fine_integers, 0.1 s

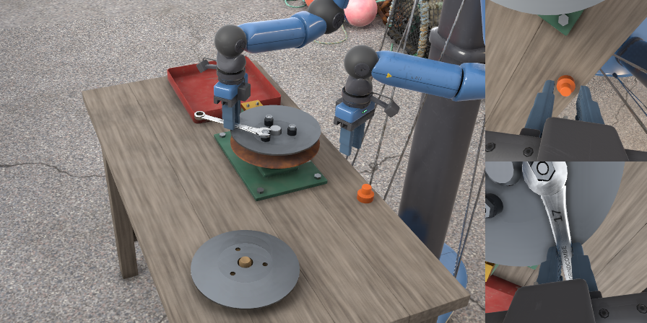R 490 -82 141, -1 -1 -100, 74 67 -1, 17. L 260 118 137, 0 0 -100, -91 -42 0, 30. Base. Camera 971 1186 994, -30 -75 -58, -93 37 1
49033,-8172,14084,-12690,-28671,190,1708,26042,11829,13703,-26420,16964,10,2995,0,0,0

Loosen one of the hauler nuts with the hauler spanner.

50116,-6777,14154,-10286,-29664,13,0,27566,9660,14477,-22508,21891,7,2995,-3,26,2
